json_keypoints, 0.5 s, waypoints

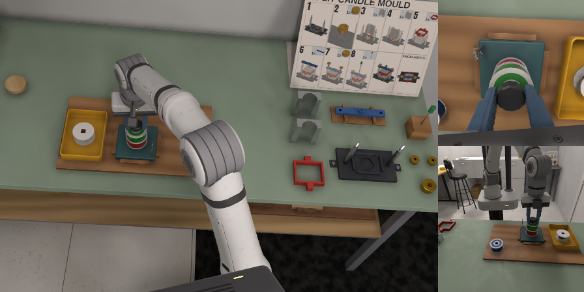R 601 226 912, 0 0 -100, 3 100 0, 33. Camera -159 242 2084, 49 -17 -85, -15 -98 11
{"arm": {"points": [600.7, 225.9, 1032.3, 600.4, 199.7, 912.2, 602.2, 252.5, 912.3]}}

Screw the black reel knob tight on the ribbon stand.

{"arm": {"points": [600.1, 226.5, 1032.6, 592.0, 222.8, 912.5, 610.5, 230.5, 912.7]}}
